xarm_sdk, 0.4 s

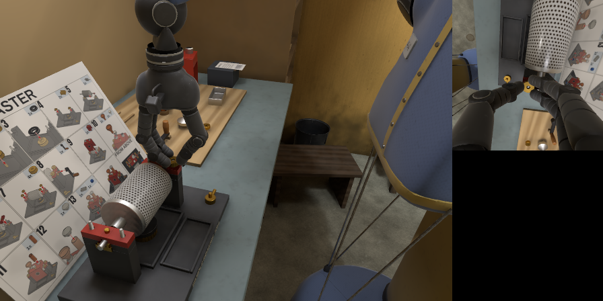R 603 189 948, 0 0 -100, 100 -2 0, 8, tips 0 -18 176, 15 11 177, -15 15 178. Camera 420 673 1293, 13 -83 -55, -98 -18 3
arm.set_servo_cartesian([603.1, 189.0, 948.5, 179.9, 0.2, 88.9])
arm.set_gripper_position(46)
arm.move_thumb(0.0, -17.8, 175.7)
arm.move_index(15.2, 10.5, 177.1)
arm.move_middle(-15.2, 15.4, 177.7)

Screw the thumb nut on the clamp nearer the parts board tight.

arm.set_servo_cartesian([604.0, 189.5, 949.0, 179.9, 0.1, 66.6])
arm.set_gripper_position(0)
arm.move_thumb(0.0, 2.3, 166.2)
arm.move_index(15.2, -3.9, 170.3)
arm.move_middle(-15.2, -2.2, 170.2)
